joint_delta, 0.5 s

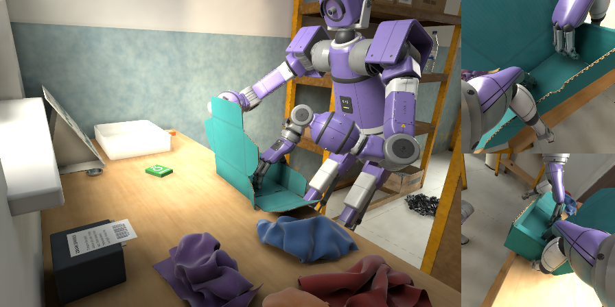R joints 69 36 -48 90 79 -71 -53, 493 -96 764, 0 -1 -100, 6 100 -1, 25, tips 15 29 123, 22 69 126, 4 69 126, -13 68 122. L joints 52 27 -47 118 14 -89 47, 450 64 762, -11 0 -99, -99 11 11, 96, tips 15 19 120, 21 -110 122, 4 -110 123, -13 -111 120. Torso joints 384. Base. Camera 1041 741 1155, -50 -80 -33, -85 53 2

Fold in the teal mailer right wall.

R474514531489556519445475t503529489i498481494m501488496r500491498 L500497502482520492496500t500501500i500500499m499510503r500501500 B500500500
